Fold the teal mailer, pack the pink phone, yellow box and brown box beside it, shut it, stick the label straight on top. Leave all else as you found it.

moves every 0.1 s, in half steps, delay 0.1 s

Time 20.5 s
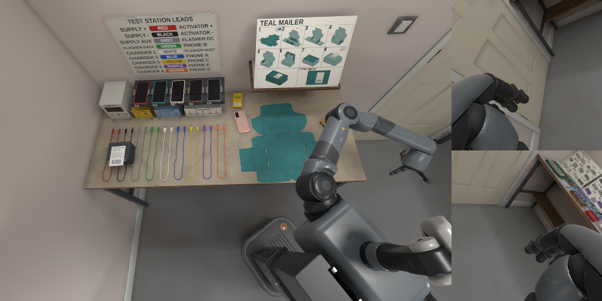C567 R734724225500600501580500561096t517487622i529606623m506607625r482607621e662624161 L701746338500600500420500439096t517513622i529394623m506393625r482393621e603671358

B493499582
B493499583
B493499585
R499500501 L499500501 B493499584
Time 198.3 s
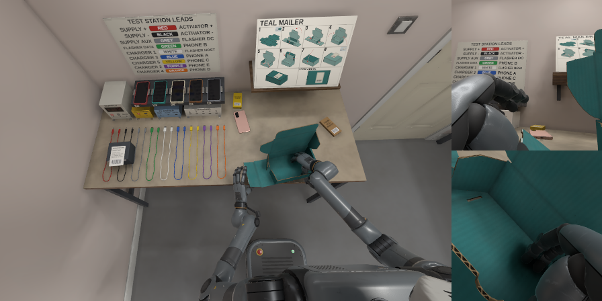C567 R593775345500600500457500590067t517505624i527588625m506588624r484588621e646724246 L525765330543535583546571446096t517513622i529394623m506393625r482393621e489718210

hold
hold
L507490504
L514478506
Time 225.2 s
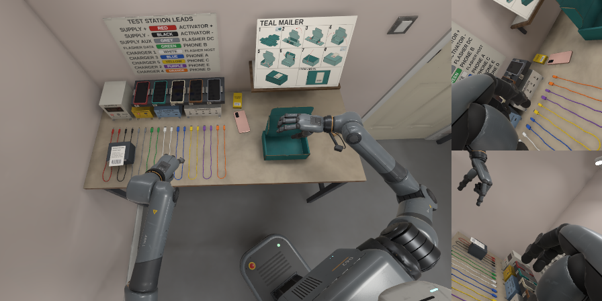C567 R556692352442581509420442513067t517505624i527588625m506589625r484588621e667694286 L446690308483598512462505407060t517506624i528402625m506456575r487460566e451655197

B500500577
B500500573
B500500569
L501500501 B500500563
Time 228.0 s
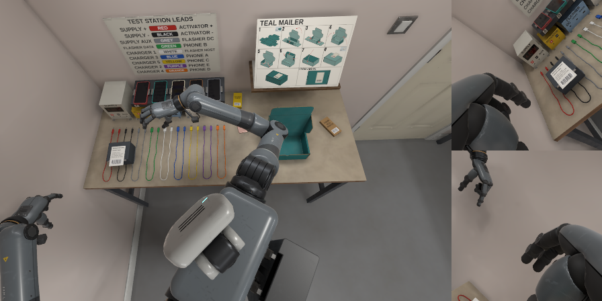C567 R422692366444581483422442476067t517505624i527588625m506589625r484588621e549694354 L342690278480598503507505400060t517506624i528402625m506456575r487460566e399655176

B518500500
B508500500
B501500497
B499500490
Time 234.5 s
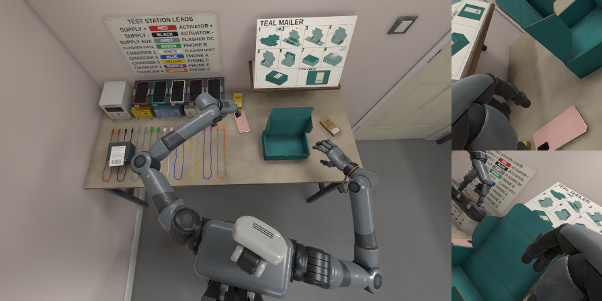C567 R607735346469581549457442569067t517505624i527588625m506589625r484588621e629737223 L502733402498598521405505468060t517506624i528402625m506456575r487460566e418698323

R500538500e500538500 L500538500e500538500
R499538499e500538500 L500538500e500538500
R500536500e500538500 L499536499e500538500
R500536500e500536500 L500536500e500538500
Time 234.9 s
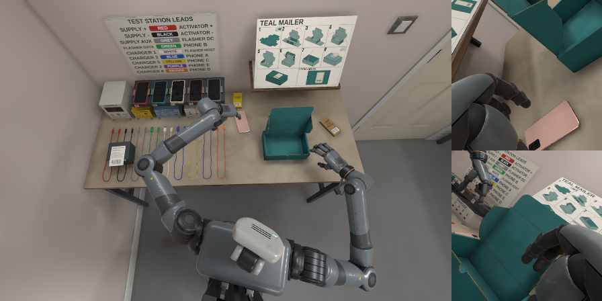C567 R607744346469581549457442569067t517505624i527588625m506589625r484588621e629745223 L502742402498598521405505468060t517506624i528402625m506456575r487460566e418706323

R500534500e503536500 L500534500e500536500
R500526500e504534501 L500526500e500534500
R500514500e503524503 L500514500e500522500
hold
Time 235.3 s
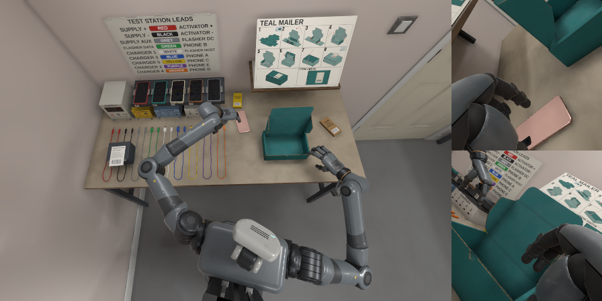C567 R607751347469581549457442569067t517505624i527588625m506589625r484588621e629753224 L502749402498598521405505468060t517506624i528402625m506456575r487460566e418714323

hold
hold
hold
L503508503
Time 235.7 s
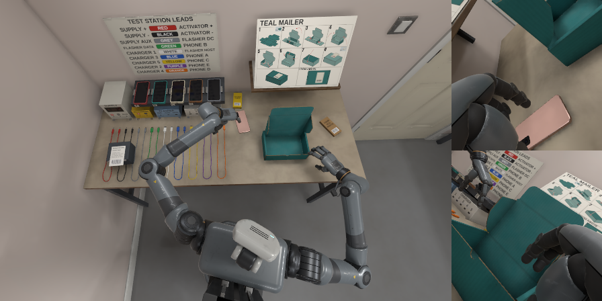C567 R607751346469581549457442569067t517505624i527588625m506589625r484588621e629754224 L502749402498598521405505468060t517506624i528402625m506456575r487460566e419715323

L520538522
L539568543
L550580555
L550572555501500501500
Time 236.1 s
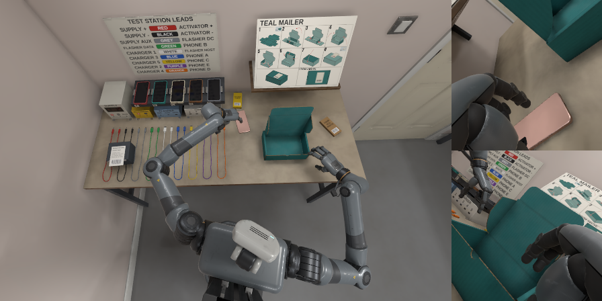C567 R607751346469581549457442569067t517505624i527588625m506589625r484588621e629754224 L506757406498598520405505468060t517506624i528402625m506456575r487460566e424719326

L547556549
L543542545
L533530535
L520528522
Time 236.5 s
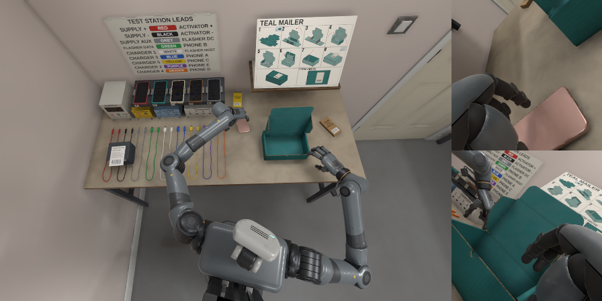C567 R607751346469581549457442569067t517505624i527588625m506589625r484588621e629754224 L516769417498598520405504468060t517506624i528402625m506456575r487460566e439725332

L509528511
L501524504
L500516500
Lt500499500
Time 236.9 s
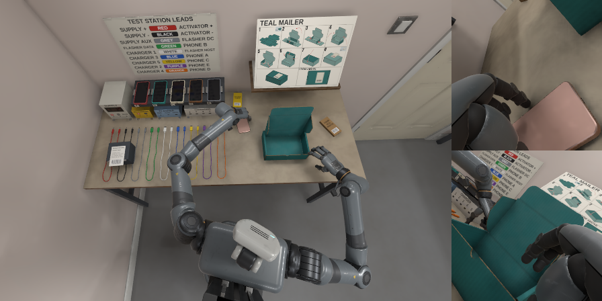C567 R607751346469581549457442569067t517505624i527588625m506589625r484588621e629754224 L519775420498598521405505468061t517506624i528402625m506456575r487460567e444727334

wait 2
L497508500t501498500
R500500500
hold
Lt502497501
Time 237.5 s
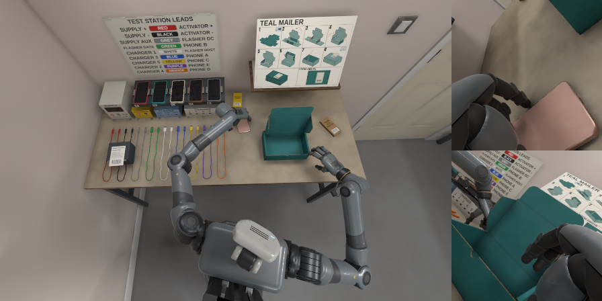C567 R607751346469581549457442569067t517505624i527588625m506589625r484588621e629754224 L519775420497598521405504468061t516507623i528402625m506456575r487460566e444727334

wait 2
Lt501493501i499505500
Lt501494500
hold
Lt501493501i500505500
Lt501492501i500505500
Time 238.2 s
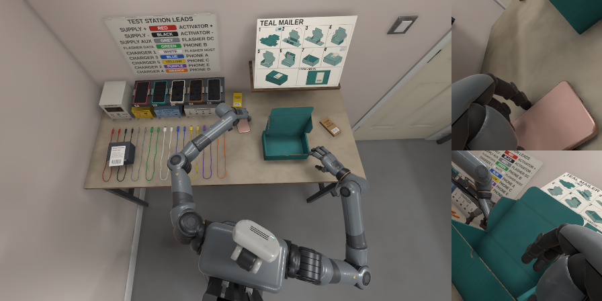C567 R607751346469581549457442569067t517505624i527588625m506589625r484588621e629754224 L519775420497598521405504468057t516505623i528406625m506456575r487460566e444727334

Lt501492501i500505500
Li500501500
Lt501492501
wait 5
Lt502494501i500504501
Lt502486501i499513500m500500498r500500498
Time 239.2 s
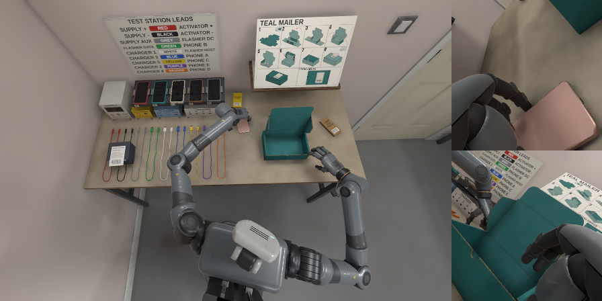C567 R607751346469581550457442569067t517505624i527588625m506589625r484588621e629754224 L519775420497598521405504468054t515502623i528408625m506456575r487460566e444727334

Lt502477501i498521500m500500497r500500497
Lt502475500i498521498m500500497
Lt502476499i498520498m500500497r500500497
Lt503476499m500500497r500500497
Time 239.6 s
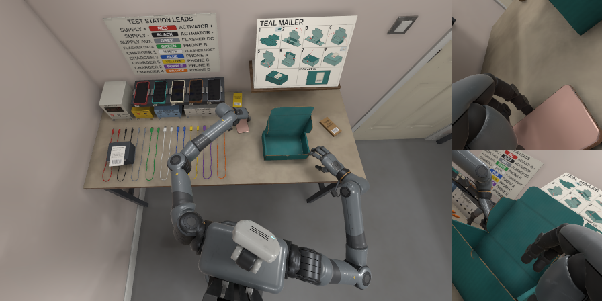C567 R607751346469581550457442569067t517505624i527588625m506589625r484588621e629754224 L519775420497598521405504468045t515497624i527415625m506456572r487460564e444727334

Lt503475499m500500497r500500497
Lm500500497r500500497
hold
Lt504476499m500500497r500499497
hold
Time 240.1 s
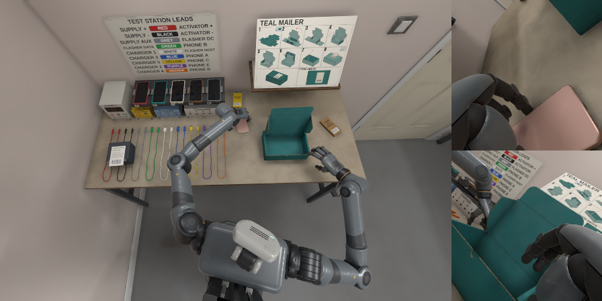C567 R607751346469581550457442569067t517505624i527588625m506589625r484588621e629754224 L519775420497598521406504468045t514497623i527415625m506456568r487460559e444727334

Li498520498m500500497
Lr500499499
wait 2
L499506501
L499502501
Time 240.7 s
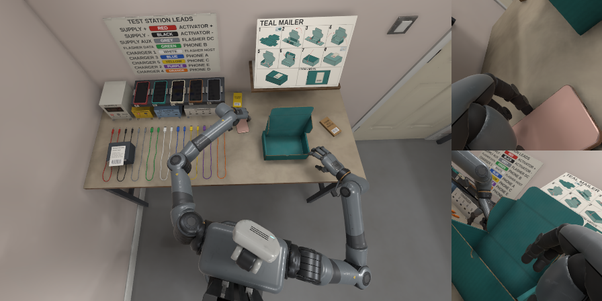C567 R607751346469581550457442569067t517505624i527588625m506589625r484588621e629754224 L519775420497598521405504468045t514497623i527415625m506456564r487458557e444727334

L499494501
L499486501
L496474496
L491466486e477480497
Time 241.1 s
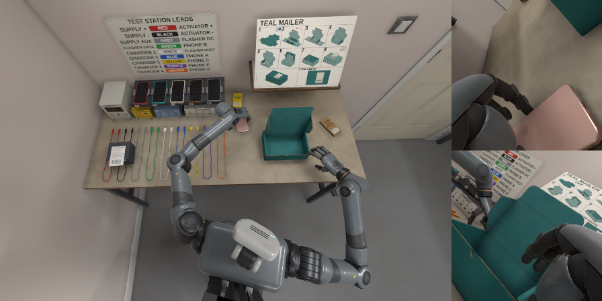C567 R607752347469581549457442569067t517505624i527588625m506589625r484588621e629754224 L519773420498598521405504468045t515497624i527415625m506456564r487458557e444727334

L477460472
L464460462
L471474472
hold
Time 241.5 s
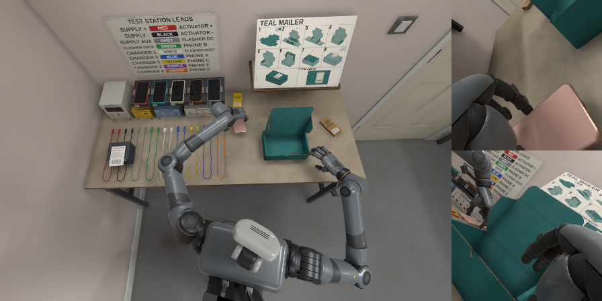C567 R607751346469581549457442569067t517505624i527588625m506589625r484588621e629754224 L514765414498598521405505468045t515497624i527415625m506456564r487458557e435723331

hold
L503500500
R501500501500502500500t500496500i500503500m500503500r500504500 L496492496
R507498510497510503500t500492500i501507500m500507500r499508500 L473464479
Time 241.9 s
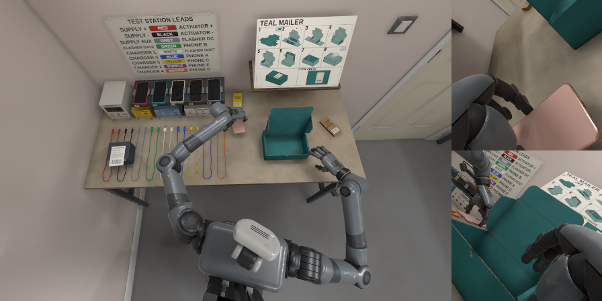C567 R608752347469581549457442569067t517505624i527588625m506589625r484588621e629754224 L513765414498598521405504468045t515497624i527415625m506456564r487458557e433723331

R514498520493518507500 L453436462
R519498527490526507500 L449428450
R521496529489530509500 L458438442
R523496531489530509500i500501500 L480460435497496500500
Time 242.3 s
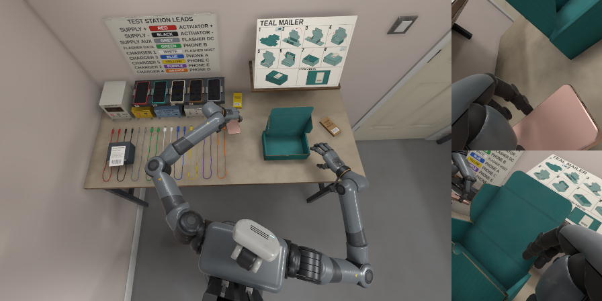C567 R611751351473583549471444578081t517498624i528595625m506596625r483596621e631752225 L504753405498598521405505468045t515496624i527415625m506456564r487458557e424718326

R524498532489530509500 L499480429497492500500
R524500532490532510500 L513490424499484501500
R523498531490534510500 L523492419500474500500e471484475
R521496529489532509500 L530494415500468500500e481486485
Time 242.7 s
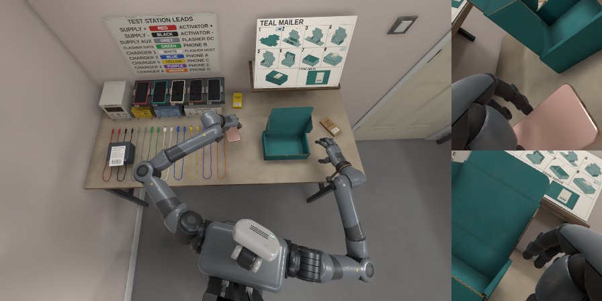C567 R616751358477585547494451587082t517497624i528596625m506596625r483596621e632751230 L505749390495598521409504459045t515496624i527415625m506456564r487458557e414714319

R520496531489530509500 L535494416499466499500e493494496
R520498528490530507500 L537496425497464500500
R519500527492528509500 L540498430499462501500
R519500527492526509500 L540496436500462500500t505477499i498521497m500499499r500499499
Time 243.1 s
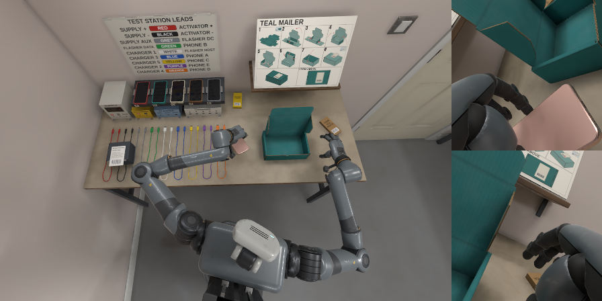C567 R621751365482588544517458589082t517497624i528596625m506596625r483596621e631753238 L512748373490598518423504437045t515496624i527415625m506456564r487458557e412713317

R519498527490526507500 L543496439500462500500
R520496525490528507500 L546498444500462500500
R520498525490530507500 L550498449500462500500
R520498528489530509500 L555498458499464501500
